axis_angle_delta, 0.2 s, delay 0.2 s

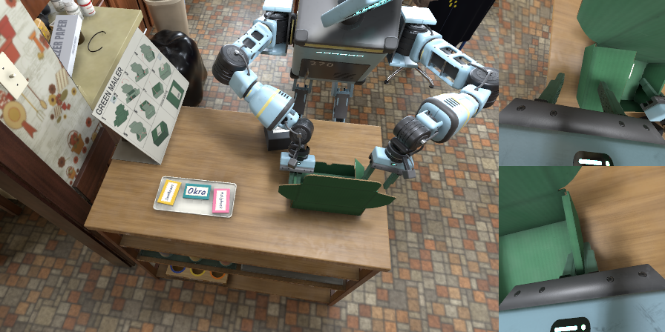R 634 -110 881, 52 0 -85, 2 -100 1, 9. L 623 139 968, 25 -18 -95, -2 -98 18, 63. Base. Camera 1161 -164 1879, -51 -9 -86, -16 99 -2

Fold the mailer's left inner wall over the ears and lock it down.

right position: -0.1 0.1 -0.8; rotation: -0.52 -0.83 0.21 1.8; gripper: 0.0
left position: 0.5 -1.9 -2.0; rotation: 0.65 -0.72 0.22 10.5; gripper: 6.4
base: 0.0 0.0 0.0
